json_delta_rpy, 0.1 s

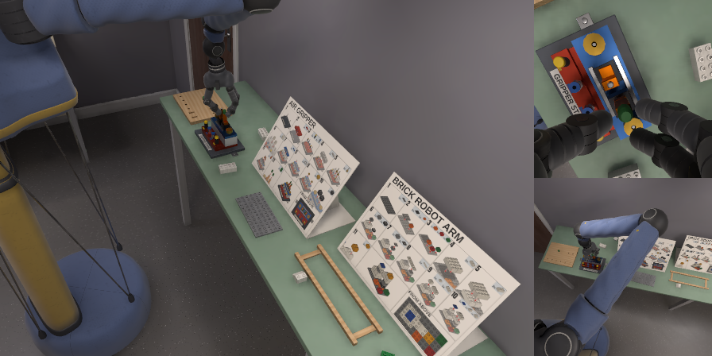R 650 -257 158, 11 -2 -99, 70 -70 9, 18, tips 0 -21 176, 15 21 178, -15 18 177. Base. Camera -207 -1364 1004, 54 54 -65, 73 -69 4

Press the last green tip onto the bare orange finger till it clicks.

{"arm": {"position": {"x": 0.0, "y": 0.0, "z": 9.0}}}
